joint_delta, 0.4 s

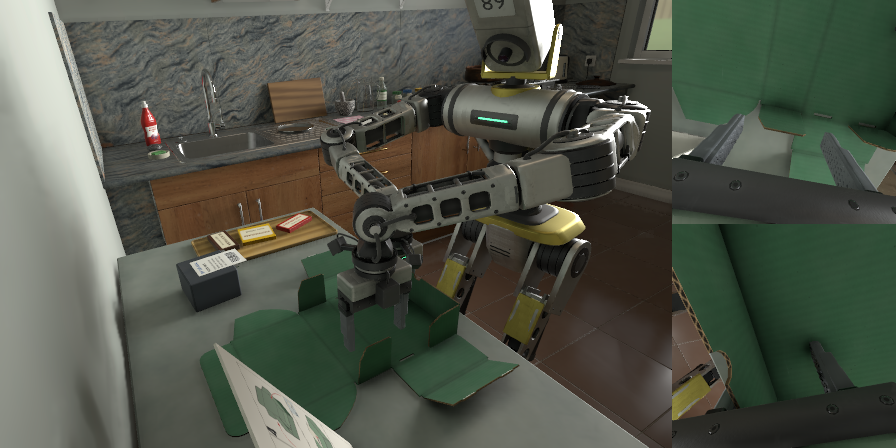R joints 77 15 -101 93 78 -77 -3, 392 -8 15, -2 0 -100, 99 -11 -2, 59. L joints 92 17 -106 57 100 -77 -58, 572 130 97, 1 0 -100, -99 11 -1, 90. Torso joints 385. Base. Camera 921 542 549, -51 -75 -42, -81 59 -6

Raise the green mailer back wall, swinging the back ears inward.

R488496498475510508477501 L470488500471489518487500 T499 B500500500
